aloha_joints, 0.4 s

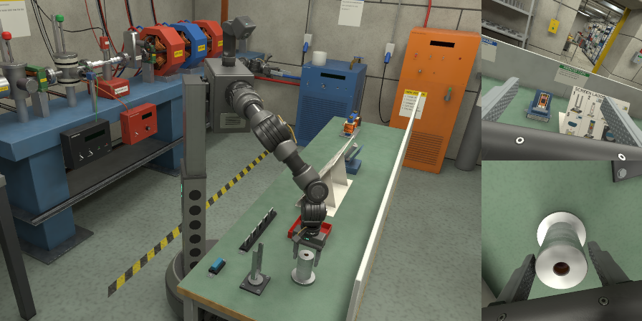R joints 13 94 -64 77 -40 14 31, 217 -753 90, 0 0 -100, -76 65 0, 68. L joints 0 55 42 120 -61 20 -96, 473 416 484, 72 -69 -7, -68 -72 14, 110. Torso joints 852. Base. Camera -287 -1776 1009, 21 88 -44, 98 -21 5
[0.006, 0.965, 0.737, 2.102, -1.056, 0.343, -1.684, 1.00, 0.223, 1.641, -1.118, 1.349, -0.695, 0.241, 0.547, 0.62, 0.852, 0.000, 0.000, 0.000]

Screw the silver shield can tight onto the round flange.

[0.006, 0.965, 0.737, 2.102, -1.056, 0.343, -1.684, 1.00, 0.160, 1.642, -1.063, 1.345, -0.691, 0.247, -0.303, 0.62, 0.852, 0.000, 0.000, 0.000]
